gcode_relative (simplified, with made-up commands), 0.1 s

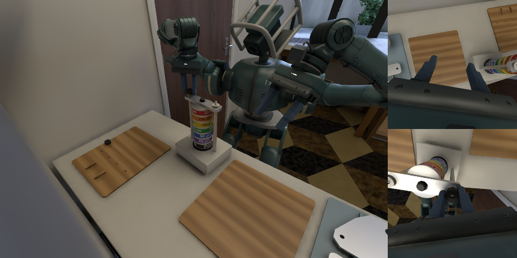R 375 -178 286, 0 0 -100, 14 -99 0, 27. L 492 128 322, 47 -34 -81, -59 -81 0, 63. Base. Camera 914 168 573, -69 -43 -59, -50 86 -4

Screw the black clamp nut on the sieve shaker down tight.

T1 G91 G1 X0.0 Y0.0 Z0.0 A0.0 B0.0 C-11.0 S16.0
